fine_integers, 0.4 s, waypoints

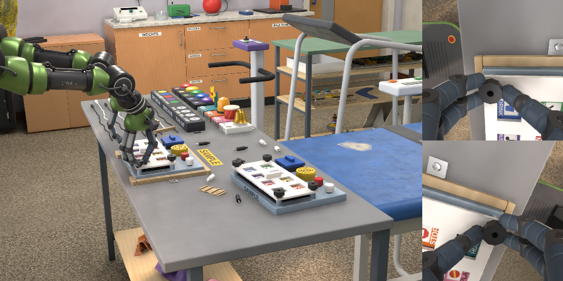R 458 -117 863, -8 -3 -100, -90 -43 9, 16, tips 0 -17 145, 12 15 146, -12 17 146. L 457 117 863, -9 2 -100, 99 -10 -9, 16, tips 0 17 145, 12 -16 146, -12 -16 147. Base. Camera 196 -1605 1387, 29 91 -30, 95 -31 -3
45835,-11674,86259,25946,-16426,-762,1614,0,-1715,14507,1151,1535,14618,-1152,1683,14646,45738,11671,86318,-22807,-20522,756,1593,0,1709,14519,1151,-1626,14624,-1152,-1560,14671,0,0,0

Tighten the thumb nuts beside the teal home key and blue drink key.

45766,-11631,86354,26353,-15701,-684,1813,0,-1896,14521,1151,1704,14629,-1152,1852,14654,45708,11679,86417,-22267,-21238,847,1762,0,1877,14527,1151,-1800,14636,-1151,-1742,14677,17,8,3
